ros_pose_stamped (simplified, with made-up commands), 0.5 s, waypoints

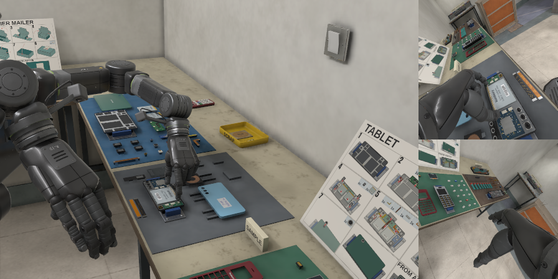R 431 -325 253, 0 0 -100, 88 -48 -1, 96, tips 15 -12 123, 21 106 124, 4 106 125, -13 107 122, -28 104 102. L 476 153 42, -14 -9 -99, -50 86 -1, 48, tips 15 -5 124, 15 -91 125, 6 -45 63, -10 -43 56, -22 -42 50. Base. Camera 675 -837 647, -10 90 -42, 99 11 2
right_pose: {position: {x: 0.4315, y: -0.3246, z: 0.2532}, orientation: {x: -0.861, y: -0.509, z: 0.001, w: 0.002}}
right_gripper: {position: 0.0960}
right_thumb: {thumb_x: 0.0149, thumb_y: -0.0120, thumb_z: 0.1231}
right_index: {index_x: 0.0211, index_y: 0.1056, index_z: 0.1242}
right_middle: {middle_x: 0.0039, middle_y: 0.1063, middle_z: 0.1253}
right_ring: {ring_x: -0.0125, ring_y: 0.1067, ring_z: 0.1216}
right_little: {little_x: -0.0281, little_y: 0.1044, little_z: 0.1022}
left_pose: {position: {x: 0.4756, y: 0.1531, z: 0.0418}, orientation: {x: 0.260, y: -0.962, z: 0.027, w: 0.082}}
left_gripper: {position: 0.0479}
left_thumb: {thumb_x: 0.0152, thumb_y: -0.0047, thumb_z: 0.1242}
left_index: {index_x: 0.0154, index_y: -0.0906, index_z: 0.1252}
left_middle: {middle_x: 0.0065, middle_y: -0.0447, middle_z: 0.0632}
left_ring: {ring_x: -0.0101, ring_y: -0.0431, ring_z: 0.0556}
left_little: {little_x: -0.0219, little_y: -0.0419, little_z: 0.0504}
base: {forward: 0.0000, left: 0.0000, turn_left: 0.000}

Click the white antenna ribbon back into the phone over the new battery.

right_pose: {position: {x: 0.4309, y: -0.3248, z: 0.2534}, orientation: {x: -0.861, y: -0.509, z: 0.001, w: 0.002}}
left_pose: {position: {x: 0.4748, y: 0.1530, z: 0.0317}, orientation: {x: 0.260, y: -0.962, z: 0.027, w: 0.082}}
left_gripper: {position: 0.0324}
left_thumb: {thumb_x: 0.0155, thumb_y: -0.0195, thumb_z: 0.1238}
left_index: {index_x: 0.0162, index_y: -0.0746, index_z: 0.1249}
left_middle: {middle_x: 0.0065, middle_y: -0.0443, middle_z: 0.0632}
left_ring: {ring_x: -0.0102, ring_y: -0.0434, ring_z: 0.0554}
left_little: {little_x: -0.0215, little_y: -0.0419, little_z: 0.0504}
base: {forward: 0.0000, left: 0.0001, turn_left: 0.000}
